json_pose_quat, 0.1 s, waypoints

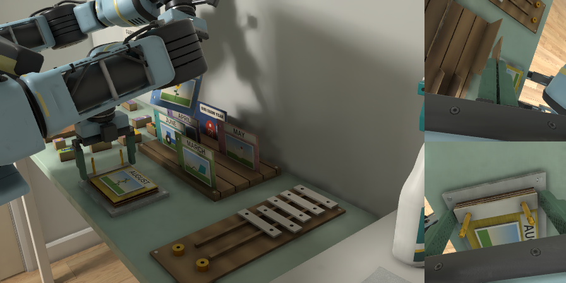R 377 79 817, 0 1 -100, 100 1 0, 110. L 565 -10 1032, -23 -54 -81, -92 -17 37, 1. Base. Camera 40 -853 1278, 52 76 -39, 81 -58 -5
{"right": {"position": [0.377, 0.079, 0.817], "rotation": [0.002, -0.702, -0.712, -0.002], "gripper": 0.110}, "left": {"position": [0.565, -0.010, 1.032], "rotation": [0.300, 0.760, -0.572, 0.077], "gripper": 0.001}, "base": [0.000, 0.000, 0.000]}

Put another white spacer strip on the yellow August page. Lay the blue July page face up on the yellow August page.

{"right": {"position": [0.377, 0.079, 0.827]}, "left": {"position": [0.564, -0.010, 1.032], "gripper": 0.002}}
